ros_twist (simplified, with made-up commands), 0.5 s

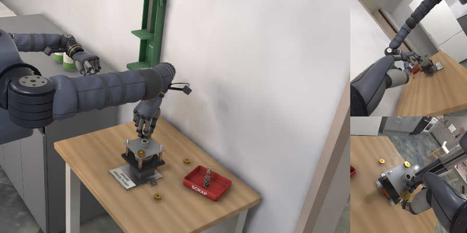R 541 -96 132, 0 1 -100, -93 -37 0, 28, tips 15 25 124, 24 68 125, 6 68 125, -10 40 66, -22 39 59. L 502 223 200, 3 -64 -77, -3 77 -64, 0, tips 32 -78 95, 29 -109 121, 6 -40 64, -10 -38 59, -22 -37 55. Camera -302 -1082 958, 61 62 -50, 76 -64 12

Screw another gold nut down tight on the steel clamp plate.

right_twist: {linear: {x: 0.000, y: 0.001, z: -0.001}, angular: {x: 0.00, y: 0.00, z: 0.66}}
right_gripper: {position: 0.027}
right_thumb: {thumb_x: 0.000, thumb_y: 0.000, thumb_z: 0.000}
right_index: {index_x: 0.000, index_y: 0.000, index_z: 0.000}
right_middle: {middle_x: 0.000, middle_y: 0.000, middle_z: 0.000}
right_ring: {ring_x: 0.000, ring_y: 0.000, ring_z: 0.000}
right_little: {little_x: 0.000, little_y: 0.000, little_z: 0.000}
left_twist: {linear: {x: 0.000, y: 0.000, z: 0.000}, angular: {x: 0.00, y: 0.00, z: 0.00}}
left_gripper: {position: 0.000}
left_thumb: {thumb_x: 0.000, thumb_y: 0.000, thumb_z: 0.000}
left_index: {index_x: 0.000, index_y: 0.000, index_z: 0.000}
left_middle: {middle_x: 0.000, middle_y: 0.000, middle_z: 0.000}
left_ring: {ring_x: 0.000, ring_y: 0.000, ring_z: 0.000}
left_little: {little_x: 0.000, little_y: 0.000, little_z: 0.000}
